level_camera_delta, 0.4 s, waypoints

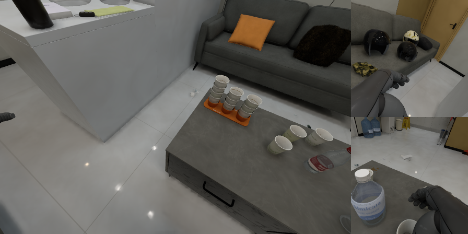R 792 410 -52, 18 89 43, 92 0 -40, 86, tips 15 -4 124, 21 98 126, 4 97 126, -12 97 121, -28 98 106. L -358 208 127, -33 56 76, 92 0 40, 96, tips 15 12 123, 21 -106 124, 4 -106 125, -13 -107 122, -28 -104 102. Base. Camera 1032, 6 77 63, 100 -7 0

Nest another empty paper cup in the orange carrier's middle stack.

R500554483500502500499t500501500i500500500m500500500r500500500l500500500 L500500500
